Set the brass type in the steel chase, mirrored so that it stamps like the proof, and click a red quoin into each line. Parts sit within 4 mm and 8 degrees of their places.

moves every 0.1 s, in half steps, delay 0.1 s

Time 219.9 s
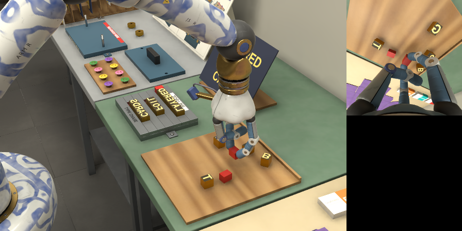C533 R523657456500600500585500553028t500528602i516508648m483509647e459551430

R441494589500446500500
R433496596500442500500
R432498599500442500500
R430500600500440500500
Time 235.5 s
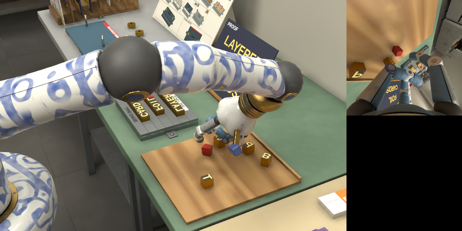C533 R513660470447576538435435540031t500528603i518510646m482511647e480582408

R506502498517478493500
R506502500513484495500
R504500500509490496500
R502500499506494498500
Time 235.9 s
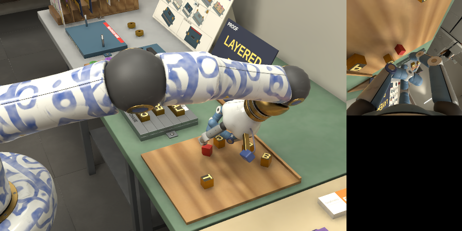C533 R515660470445574540428434521031t500528603i518510646m482511647e482587408

R499498498504496498500
hold
R500500500
hold
hold
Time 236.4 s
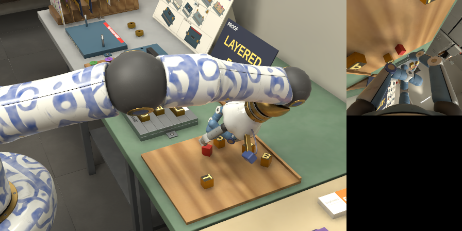C533 R515660470445573540427435518031t500528603i518510646m482511647e482588407

R500504500
R502512499
R502520499
R502524499
